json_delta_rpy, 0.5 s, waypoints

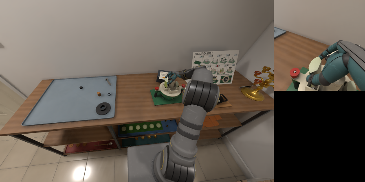R 543 -121 182, -1 59 -81, 100 3 1, 27, tips 12 12 104, 13 66 105, 6 37 55. Base. Head -6 47. Camera 19 150 661, 68 -7 -73, -10 -99 0

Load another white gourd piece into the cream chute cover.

{"arm": {"position": {"x": 0.1, "y": -0.3, "z": -6.1}, "rotation": {"roll": 0.7, "pitch": -0.5, "yaw": -0.1}, "grip": 0.14, "thumb": {"thumb_x": 0.1, "thumb_y": 6.3, "thumb_z": -0.8}, "index": {"index_x": 0.5, "index_y": -6.3, "index_z": -0.6}, "middle": {"middle_x": 0.0, "middle_y": 0.0, "middle_z": -0.1}}, "head": {"pan": -0.1, "tilt": 0.0}}
